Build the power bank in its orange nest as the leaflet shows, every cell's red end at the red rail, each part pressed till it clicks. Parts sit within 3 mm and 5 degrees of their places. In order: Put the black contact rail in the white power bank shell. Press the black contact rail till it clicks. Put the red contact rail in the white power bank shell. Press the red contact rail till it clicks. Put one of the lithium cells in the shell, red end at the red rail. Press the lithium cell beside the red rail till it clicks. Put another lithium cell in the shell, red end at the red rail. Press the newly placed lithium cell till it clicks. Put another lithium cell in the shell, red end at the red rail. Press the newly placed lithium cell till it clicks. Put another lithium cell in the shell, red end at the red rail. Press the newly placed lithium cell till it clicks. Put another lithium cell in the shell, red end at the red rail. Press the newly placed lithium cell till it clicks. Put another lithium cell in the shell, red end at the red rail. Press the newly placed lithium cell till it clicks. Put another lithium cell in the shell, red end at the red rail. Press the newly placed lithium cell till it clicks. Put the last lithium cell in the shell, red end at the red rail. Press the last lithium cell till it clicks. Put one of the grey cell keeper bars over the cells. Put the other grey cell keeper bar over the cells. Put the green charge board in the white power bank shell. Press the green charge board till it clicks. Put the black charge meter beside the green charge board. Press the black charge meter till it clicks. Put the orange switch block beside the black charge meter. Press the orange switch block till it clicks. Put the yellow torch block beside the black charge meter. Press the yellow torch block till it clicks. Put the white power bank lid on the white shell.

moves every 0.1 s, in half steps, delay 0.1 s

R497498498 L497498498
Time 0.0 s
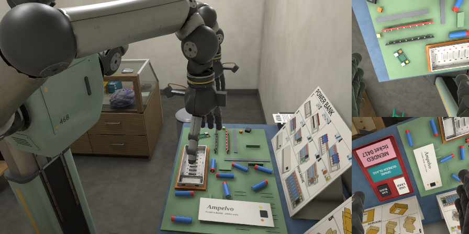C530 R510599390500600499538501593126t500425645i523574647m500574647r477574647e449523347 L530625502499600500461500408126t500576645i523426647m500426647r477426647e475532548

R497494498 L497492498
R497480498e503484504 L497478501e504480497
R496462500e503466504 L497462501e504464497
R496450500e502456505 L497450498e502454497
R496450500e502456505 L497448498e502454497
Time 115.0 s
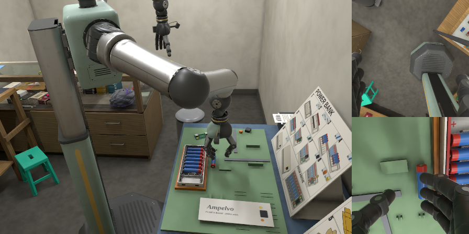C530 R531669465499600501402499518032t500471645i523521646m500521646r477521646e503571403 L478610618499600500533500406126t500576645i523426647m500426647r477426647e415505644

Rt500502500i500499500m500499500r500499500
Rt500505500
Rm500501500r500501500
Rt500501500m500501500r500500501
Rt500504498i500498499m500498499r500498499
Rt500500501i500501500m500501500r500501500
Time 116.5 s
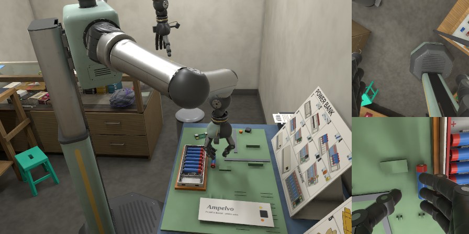C530 R531669465499600501402499518024t500478645i523520646m500521646r477521646e503571403 L478610618499600500533500406126t500576645i523426647m500426647r477426647e415505644

R477524508499500497500
R483528506
R495522502
R504512497
R511502497e508494507
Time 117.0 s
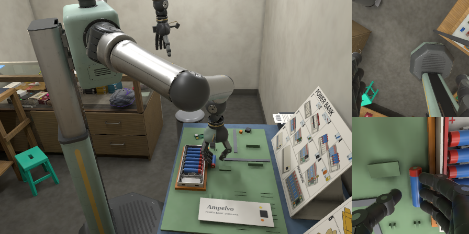C530 R528675466500600500402500518024t500478645i523521646m500521646r477521646e503573404 L478610618499600500533500406126t500576645i523426647m500426647r477426647e415505644

R514498496
R515500497
R515502497r500499500
R518504496
R516506495m500498500r500498500
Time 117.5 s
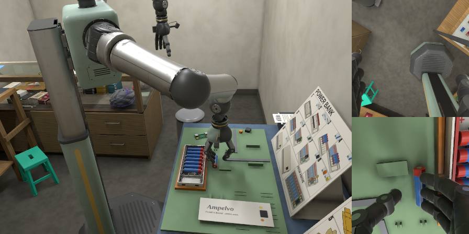C530 R531674466500600500402500518025t500478645i523522646m500522646r477522646e504572404 L478610618499600500533500406126t500576645i523426647m500426647r477426647e415505644

R514508496i500498501m500498501r500498501
R508508498
Ri500501502
R498506499m500502501r500502501
Ri500503501m500503501r500503501
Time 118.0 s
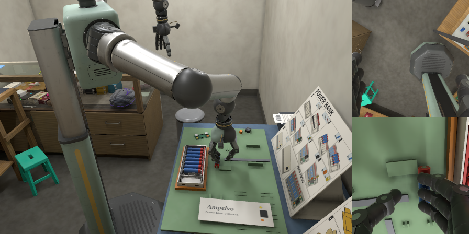C530 R535674465500600500402500518022t500478645i523518646m500518646r477518646e505572405 L478610618499600500533500406126t500576645i523426647m500426647r477426647e415505644

hold
Rm500504501r500504501
R494504499i500504501
R483502502500502500500r500504501
R473500503500504500500m500504501r500504501
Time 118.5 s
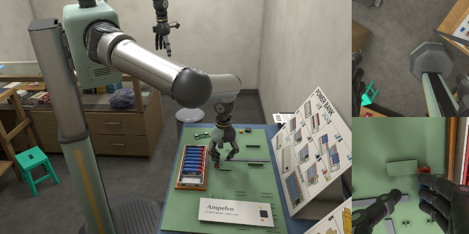C530 R535674465500600500402500518023t500478645i523519646m500519646r477519646e505572405 L478610618499600500533500406126t500576645i523426647m500426647r477426647e415505644

R475506504i500504502m500504502
R483516502498502499500r500504501
R490522501i500503501
R498526499r500501501
R501518498i500499500r500499500
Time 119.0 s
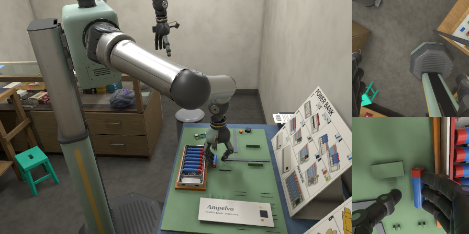C530 R530676466500600500402500520027t500478645i523523647m500523648r477524647e505573405 L478610618499600500533500406126t500576645i523426647m500426647r477426647e415505644

R504518497m500499500r500498500
Rm500497500r500497500
Ri500496500r500495500
Rm500495499
Ri500495500m500494499r500493499
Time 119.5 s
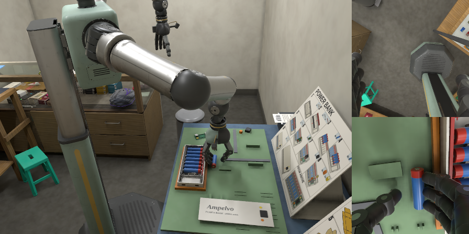C530 R530676467499600500402499519029t500478645i523525647m500525648r477525647e505573405 L478610618499600500533500406126t500576645i523426647m500426647r477426647e416505644

R504512497t500501500i500497499m500496499r500497499
R494506499500502496500t500504500i500498499m500498499r500498499
R487500499i500499500r500499500
R487498499t500504500
Rt500504500r500501500
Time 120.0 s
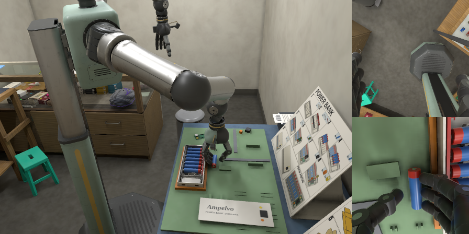C530 R529676467500600500402500520023t500481645i523520646m500522646r477523646e504573405 L479610618499600500533500406126t500576645i523426647m500426647r477426647e415506644

Rt500504500
R491498500t500501500i500500501m500500501r500499500
R493484501t500503499i500499500m500498500r500497500
R494468499500498500500t500505498i500497499m500497499r500495499
R490456494500486500500t500506498i500496499m500496499r500495499
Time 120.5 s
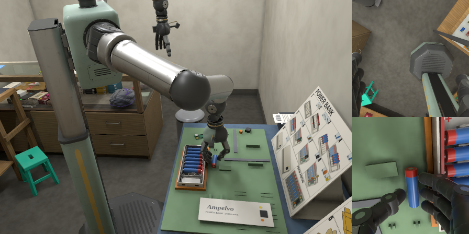C530 R528674467500600500402500520018t500485644i523520647m500521646r477522646e504573404 L478610618499600500533500406126t500576645i523426647m500426647r477426647e415505644

R482454488500470500500t500505498i500496499m500496499r500496499
R472466480500448500500t500499502i500499501m500499501r500499501
R463480472500430500500t500497502i500497501m500497501r500497501
R458490468500424500500i500497501m500497501r500497501
R458496468500424500500i500496500m500496500r500495500
